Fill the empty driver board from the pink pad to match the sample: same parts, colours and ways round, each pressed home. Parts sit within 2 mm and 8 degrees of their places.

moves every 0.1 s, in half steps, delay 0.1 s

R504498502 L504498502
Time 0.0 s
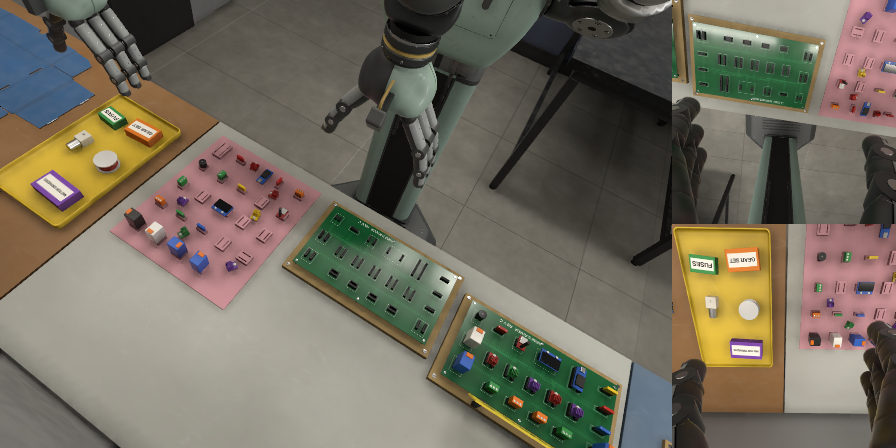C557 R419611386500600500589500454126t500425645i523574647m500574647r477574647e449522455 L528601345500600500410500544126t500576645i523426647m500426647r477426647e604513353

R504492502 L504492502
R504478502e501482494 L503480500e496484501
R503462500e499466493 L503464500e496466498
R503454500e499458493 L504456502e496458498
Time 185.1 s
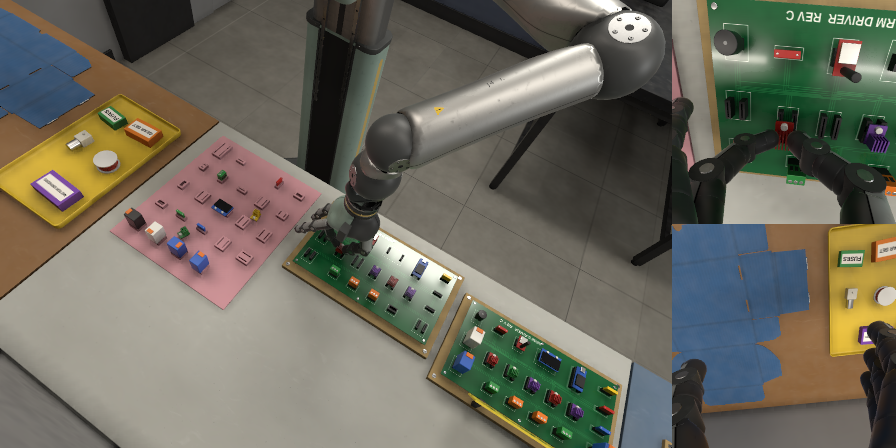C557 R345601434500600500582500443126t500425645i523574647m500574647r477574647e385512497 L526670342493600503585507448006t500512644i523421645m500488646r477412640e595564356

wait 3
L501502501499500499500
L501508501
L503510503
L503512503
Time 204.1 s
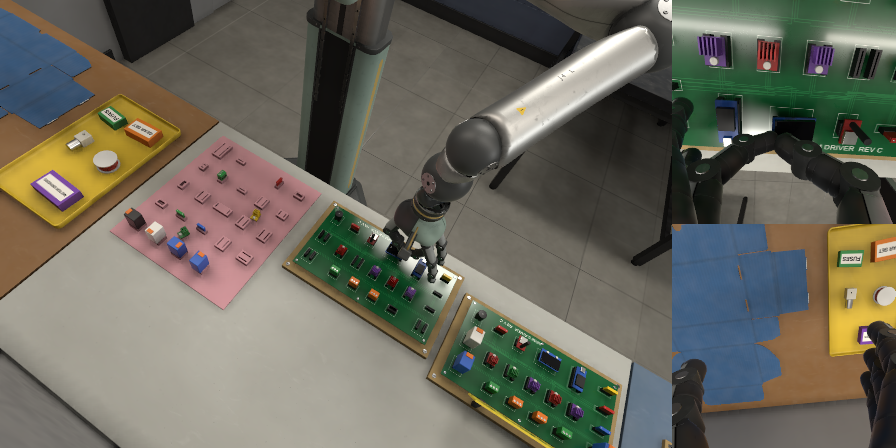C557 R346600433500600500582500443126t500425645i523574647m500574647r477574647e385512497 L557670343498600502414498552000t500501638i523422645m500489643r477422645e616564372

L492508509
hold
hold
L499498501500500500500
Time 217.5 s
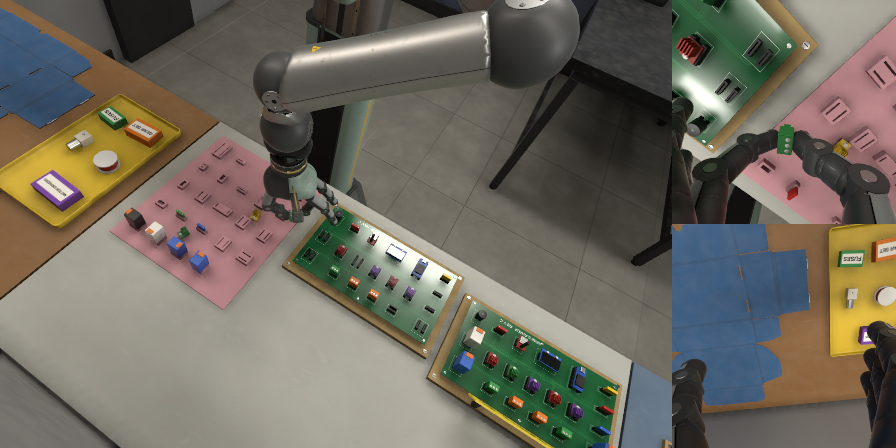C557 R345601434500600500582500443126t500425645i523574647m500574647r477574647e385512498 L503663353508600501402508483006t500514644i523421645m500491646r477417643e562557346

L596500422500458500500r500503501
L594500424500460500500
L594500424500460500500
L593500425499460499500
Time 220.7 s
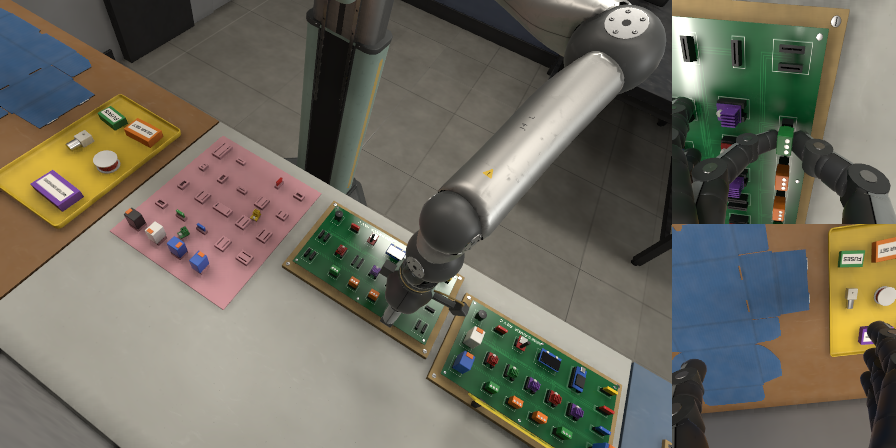C557 R345601434500600500582500443126t500425645i523574647m500574647r477574647e385512497 L550672313503600507448507415005t500513644i523422646m500490646r477422645e593563355

L503520506
L505520507
L506522508
L501500501
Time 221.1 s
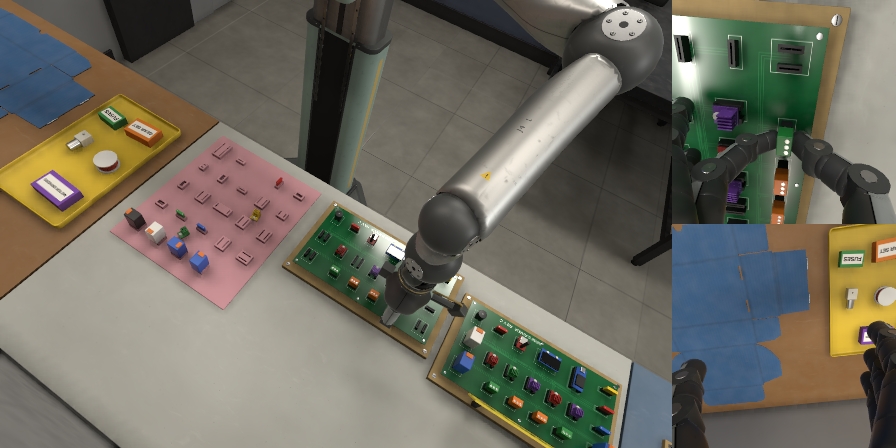C557 R345601434500600500582500443126t500425645i523574647m500574647r477574647e385512497 L550673313503600506448507415005t500513643i523422646m500490645r477422645e593563355

hold
L501502501
hold
hold
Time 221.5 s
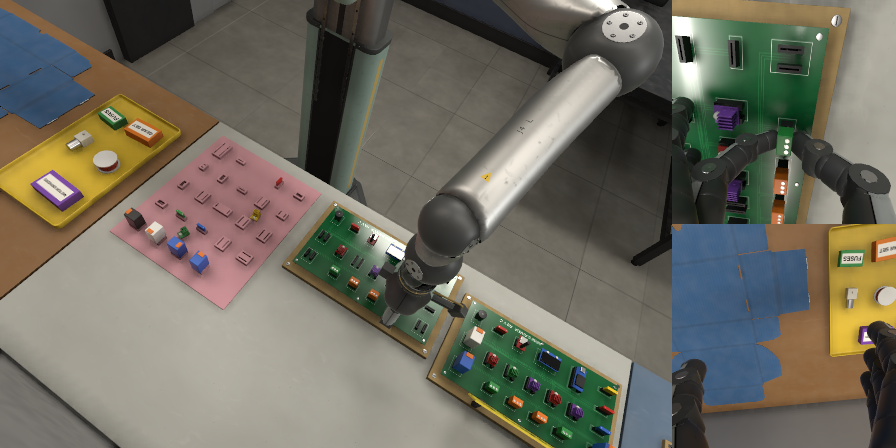C557 R345601434500600500582500443126t500425645i523574647m500574647r477574647e385512497 L550673313503600507448508415005t500513643i523422646m500490645r477422645e593563355

hold
L502502504t500488495m500519491
L502504504t500498499m500504499
L502502504t500501500m500499500
hold
L503500503t500501500m500499500
L503498503
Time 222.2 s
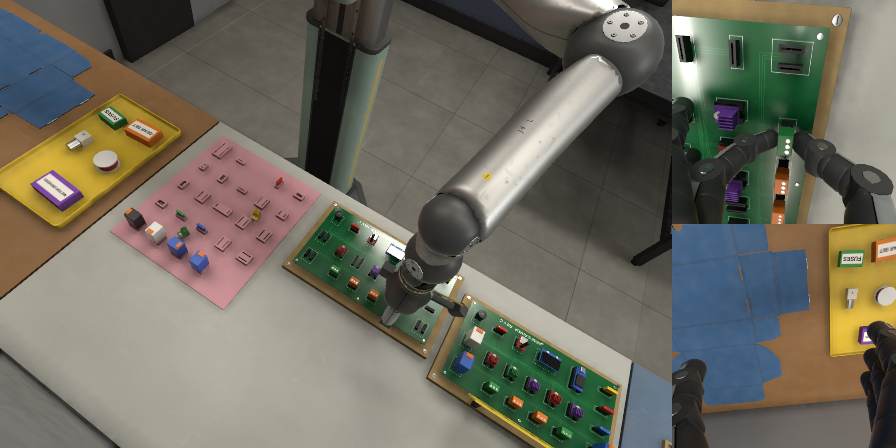C557 R345601434500600500582500443126t500425645i523574647m500574647r477574647e385512497 L550673313503600507448507415009t500515644i523422646m500488646r477422645e593563355

L502492504t500502500m500498500
L502486504t500502500m500498500
L500476503
L494468503t500501499
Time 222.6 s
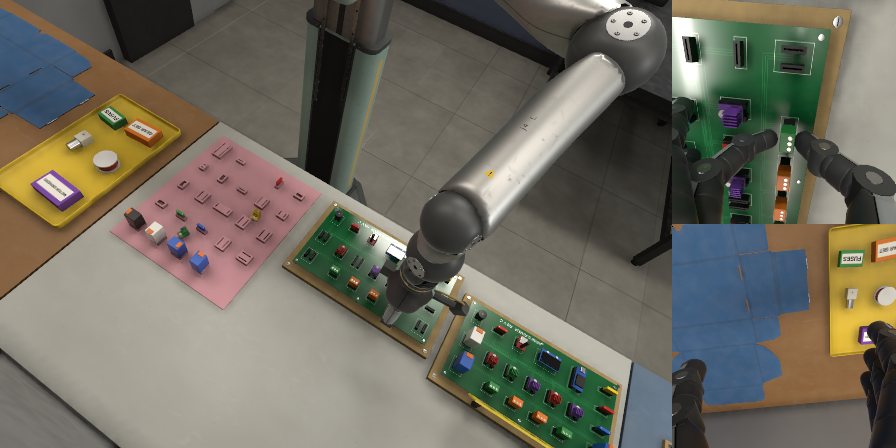C557 R345601434500600500582500443126t500425645i523574647m500574647r477574647e385512497 L551671314503600507448507415014t500518644i523422646m500487646r477422645e593563355

L476466511t500500499
L454472520t500501500i500490494m500497500r500490495
L432482530t500500501i500486492r500486492
L418490536t500501501i500486492m500497500r500486492
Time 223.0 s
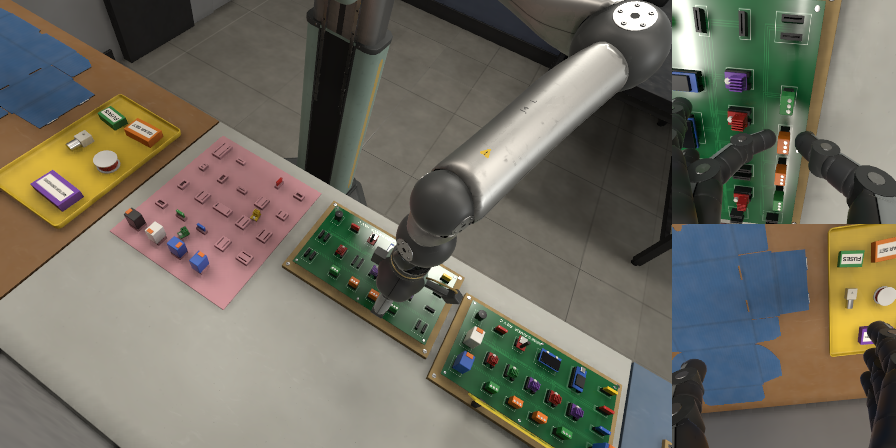C557 R346601434500600500582500443126t500425645i523574647m500574647r477574647e385512497 L545665316503600507448507415015t500518643i523421645m500486646r477420644e593561355

L407494542i500485490m500498501r500487491e445494474
L396496546i500488491r500490493
L392498547r500492494
L390498549i500495496r500494495
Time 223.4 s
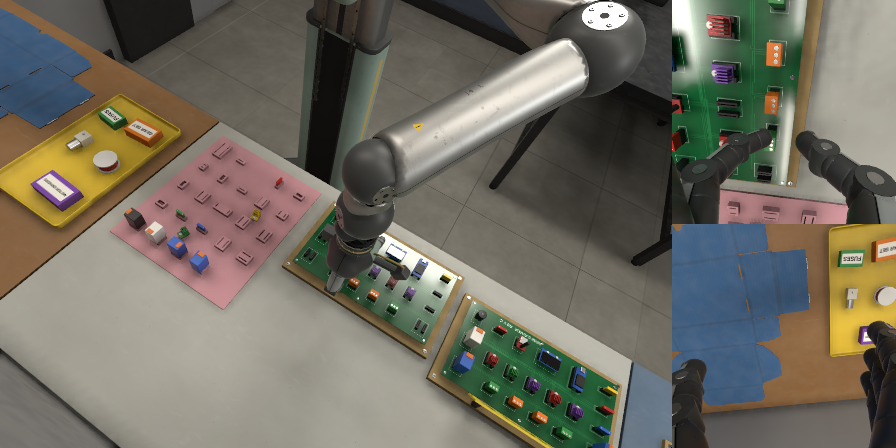C557 R345601434500600500582500443126t500425645i523574647m500574647r477574647e385512497 L522664325503600507448507415019t500519644i523401632m500483647r477402633e582560350

L394498547r500496497
L394498547e409502484
L394498547e405502486
L393496549e401502493
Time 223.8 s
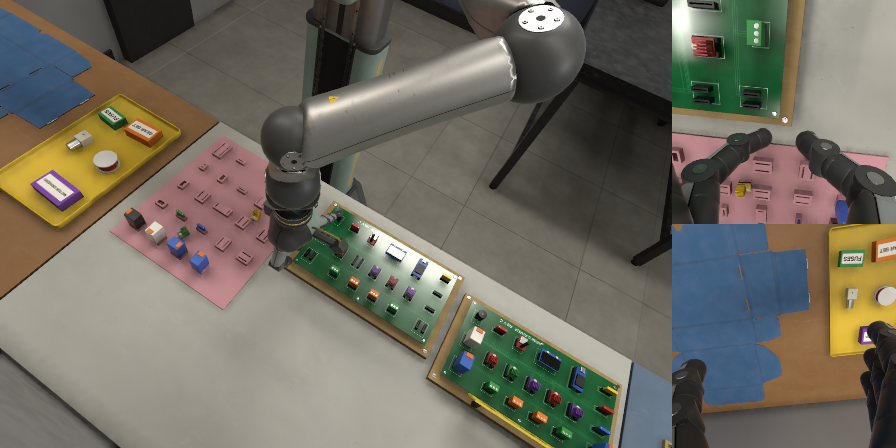C557 R345601434500600500582500443126t500425645i523574647m500574647r477574647e385512497 L502664334504600507448508415019t500519644i523399630m500482647r477397629e564561346

L393498549i500498498e398508499
L394498547e398508507
Re500502492 L399498546e394494515
L406500541e399490519
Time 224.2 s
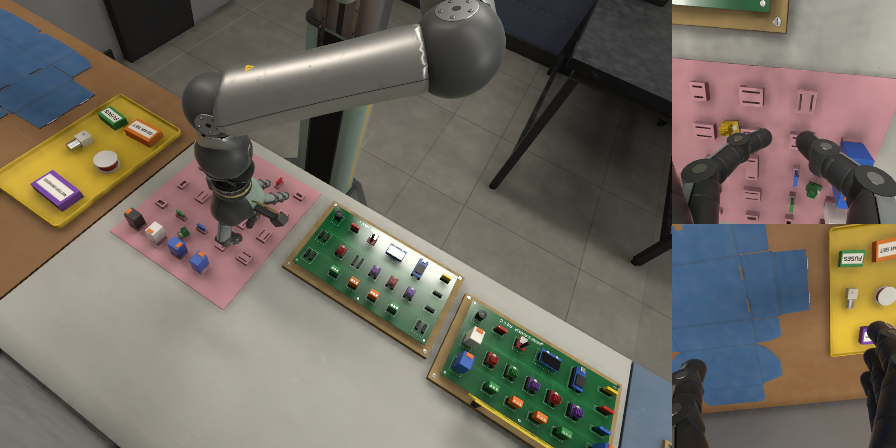C557 R345601434500600500582500443126t500425645i523574647m500574647r477574647e385511498 L475664346504600507448508415019t500519644i523399631m500482647r477397629e542562346

L418504536
L432510533500500500500
L453520522
L474526511
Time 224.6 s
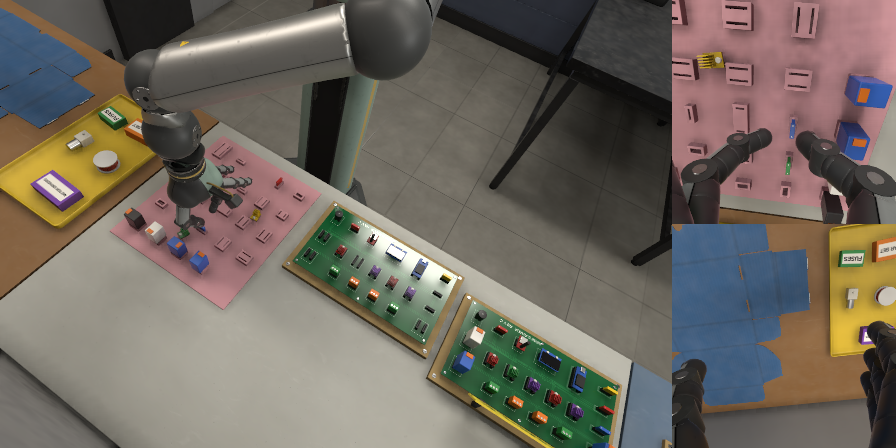C557 R345601434500600500582500443126t500425645i523574647m500574647r477574647e385511498 L457666354504600507448508415019t500519644i523399631m500482647r477397629e523562350

L490524505
L501518501
hold
hold
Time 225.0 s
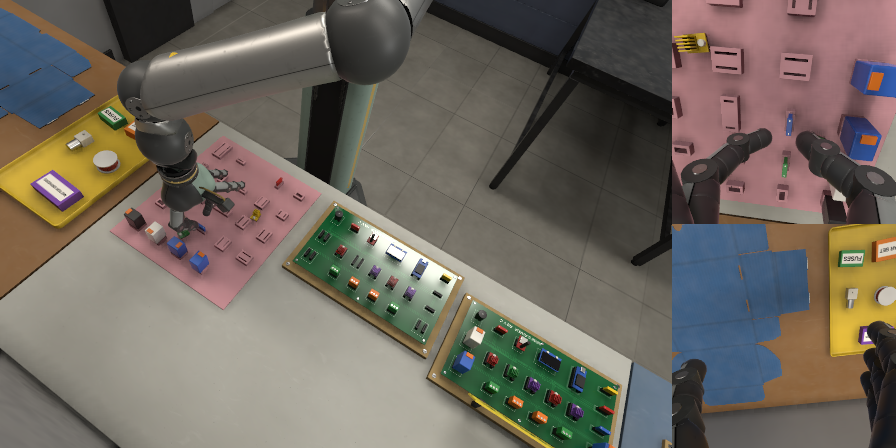C557 R345601434500600500582500443126t500425645i523574647m500574647r477574647e385511498 L455671354504600507448508415019t500519644i523399631m500482647r477397629e519566352

hold
hold
hold
L506500500
hold
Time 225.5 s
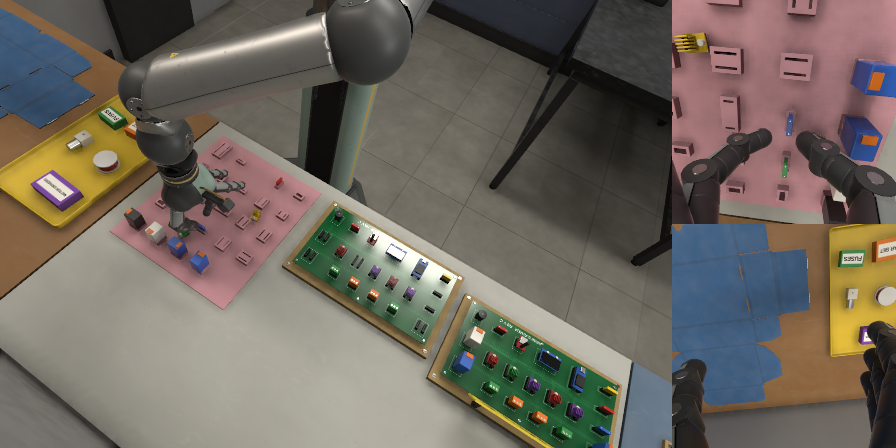C557 R345601434500600500582500443126t500425645i523574647m500574647r477574647e385511498 L455670354504600507448508415019t500519644i523399631m500482647r477397629e519566352

hold
hold
L500508500500502500500t500498501i500498498m500502500
L499520499t500497499i500499499m500507497
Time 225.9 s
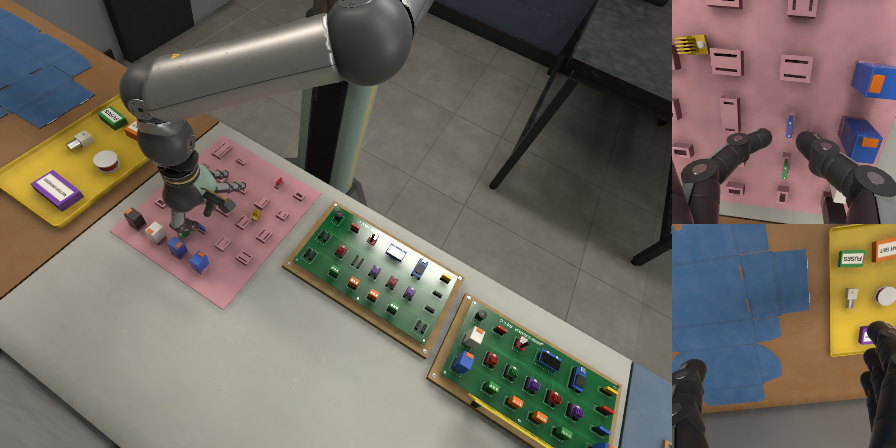C557 R345601434500600500582500443126t500425645i523574647m500574647r477574647e385511498 L455671354504600507448508415019t500519644i523399631m500482647r477397629e519566352

L500526500t500500501i500498498m500502500
L500522500t500498499i500498498m500503499
L501518501t500494498i500500499m500508497r500502502
L501512501t500499500i500497497m500499500r500500499
